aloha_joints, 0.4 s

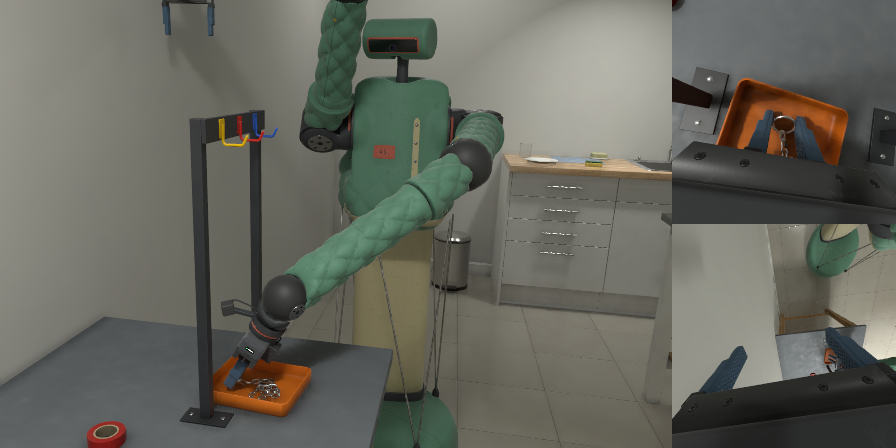R joints 134 -15 65 115 36 97 65, 271 -598 728, 0 0 -100, 0 100 0, 110. L joints 90 -8 -126 54 -38 41 -59, 877 -318 27, -6 -50 -86, -99 11 0, 30. Torso joints 694. Camera 1911 -28 614, -97 -9 -24, -10 100 3
[1.567, -0.136, -2.194, 0.943, -0.665, 0.717, -1.030, 0.27, 2.344, -0.256, 1.136, 2.012, 0.625, 1.701, 1.142, 1.00, 0.694]

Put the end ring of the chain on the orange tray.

[1.566, -0.136, -2.194, 0.939, -0.664, 0.721, -1.032, 0.40, 2.344, -0.256, 1.136, 2.012, 0.626, 1.702, 1.142, 1.00, 0.694]
